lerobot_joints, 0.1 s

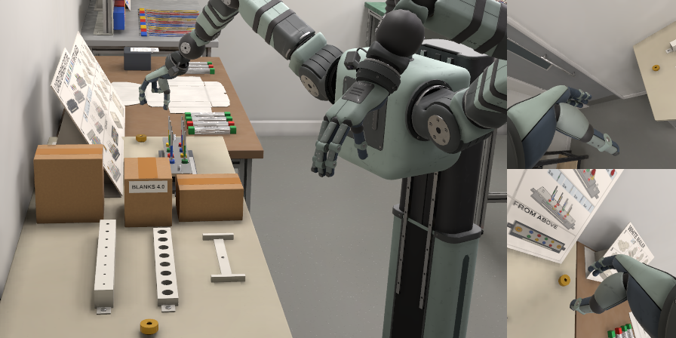R joints 148 44 -78 86 -32 -1 -1, 251 -749 114, 3 -5 -100, 53 -84 6, 59, tips 13 6 105, 20 77 106, 5 78 105, -8 34 55. L joints 166 55 44 98 80 -13 -43, 470 381 330, 0 0 -100, -97 -23 0, 81, tips 13 10 103, 18 -89 104, 3 -89 105, -11 -90 102. Torso joints 727. Base. Camera 1187 1308 718, -49 -81 -33, -86 51 4
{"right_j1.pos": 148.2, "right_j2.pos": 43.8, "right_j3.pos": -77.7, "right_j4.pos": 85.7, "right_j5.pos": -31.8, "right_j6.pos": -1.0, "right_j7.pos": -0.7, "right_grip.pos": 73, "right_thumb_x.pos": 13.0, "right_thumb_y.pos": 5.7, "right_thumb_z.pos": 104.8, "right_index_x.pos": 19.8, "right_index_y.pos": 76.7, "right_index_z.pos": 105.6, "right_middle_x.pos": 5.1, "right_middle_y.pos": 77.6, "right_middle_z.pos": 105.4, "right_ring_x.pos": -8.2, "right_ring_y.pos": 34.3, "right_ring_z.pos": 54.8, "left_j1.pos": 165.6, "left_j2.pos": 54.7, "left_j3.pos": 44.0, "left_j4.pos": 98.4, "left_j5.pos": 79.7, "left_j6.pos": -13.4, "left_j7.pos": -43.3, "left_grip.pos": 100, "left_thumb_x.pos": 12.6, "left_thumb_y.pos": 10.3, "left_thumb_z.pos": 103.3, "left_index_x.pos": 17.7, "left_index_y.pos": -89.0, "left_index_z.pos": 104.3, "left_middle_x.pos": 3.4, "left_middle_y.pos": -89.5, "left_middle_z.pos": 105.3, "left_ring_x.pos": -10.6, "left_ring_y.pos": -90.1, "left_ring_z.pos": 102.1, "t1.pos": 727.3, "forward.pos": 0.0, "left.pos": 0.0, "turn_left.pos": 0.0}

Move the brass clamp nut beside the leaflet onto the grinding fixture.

{"right_j1.pos": 143.7, "right_j2.pos": 52.4, "right_j3.pos": -71.8, "right_j4.pos": 73.1, "right_j5.pos": -32.0, "right_j6.pos": -6.2, "right_j7.pos": -2.1, "right_grip.pos": 59, "right_thumb_x.pos": 12.6, "right_thumb_y.pos": 9.6, "right_thumb_z.pos": 104.8, "right_index_x.pos": 19.9, "right_index_y.pos": 69.9, "right_index_z.pos": 105.6, "right_middle_x.pos": 5.1, "right_middle_y.pos": 70.1, "right_middle_z.pos": 105.4, "right_ring_x.pos": -8.2, "right_ring_y.pos": 34.3, "right_ring_z.pos": 54.9, "left_j1.pos": 165.7, "left_j2.pos": 54.7, "left_j3.pos": 44.0, "left_j4.pos": 98.5, "left_j5.pos": 79.7, "left_j6.pos": -13.4, "left_j7.pos": -43.3, "left_grip.pos": 100, "left_thumb_x.pos": 12.6, "left_thumb_y.pos": 10.3, "left_thumb_z.pos": 103.3, "left_index_x.pos": 17.7, "left_index_y.pos": -89.0, "left_index_z.pos": 104.3, "left_middle_x.pos": 3.4, "left_middle_y.pos": -89.5, "left_middle_z.pos": 105.3, "left_ring_x.pos": -10.6, "left_ring_y.pos": -90.1, "left_ring_z.pos": 102.1, "t1.pos": 727.3, "forward.pos": 0.1, "left.pos": 0.2, "turn_left.pos": 0.0}
